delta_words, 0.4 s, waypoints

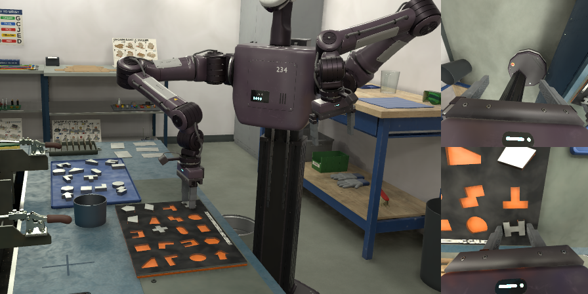R -76 592 1536, 0 100 0, -41 0 91, 53. L 349 341 1468, 17 96 21, -91 23 -34, 110. Base. Camera 621, 1 26 97, 100 -4 0

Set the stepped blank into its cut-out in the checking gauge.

R left 50 up 33 away 25 ccw 9 close 3 L right 0 cw 1 B500500500
